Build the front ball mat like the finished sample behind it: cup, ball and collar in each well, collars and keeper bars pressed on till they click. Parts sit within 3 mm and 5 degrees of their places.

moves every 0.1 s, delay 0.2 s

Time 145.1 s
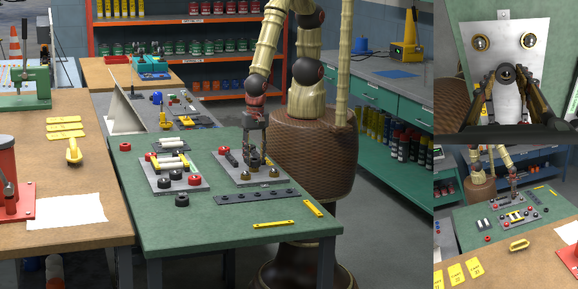C518 R537698807500600500403500475046e570542857

R500499503
hold
hold
hold
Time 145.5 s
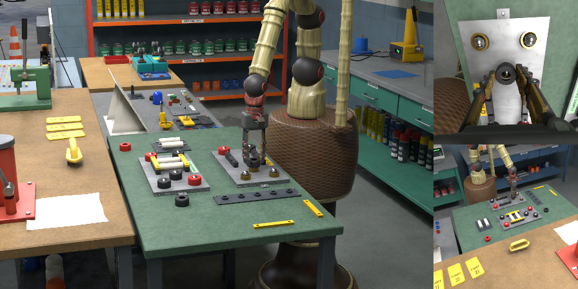C518 R537698807500600500403500475046e570542857

R500500501
R501502501
R501503501
R501503501
R500503501
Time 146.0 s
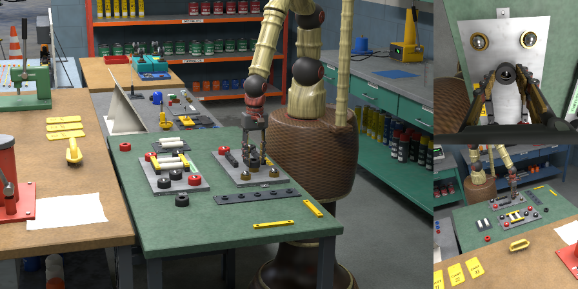C518 R537699807500600500403500475046e570543856

R500504501
R501504501
R501503502
R501503502
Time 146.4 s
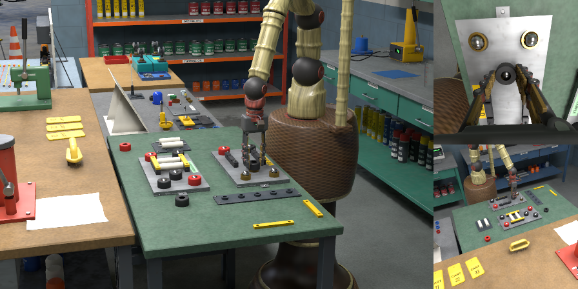C518 R537701807500600500403500475046e569544855

R501503502
R500504501
R500504501
R501506502
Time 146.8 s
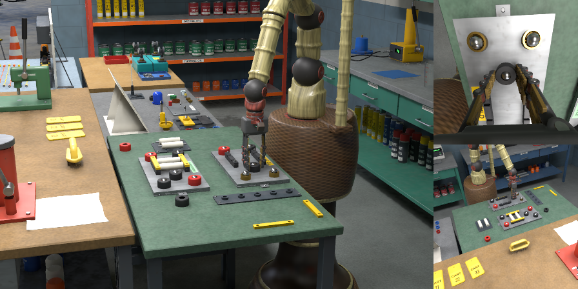C518 R537703807500600500403500475046e568545854

R501508502
R501509502
hold
hold
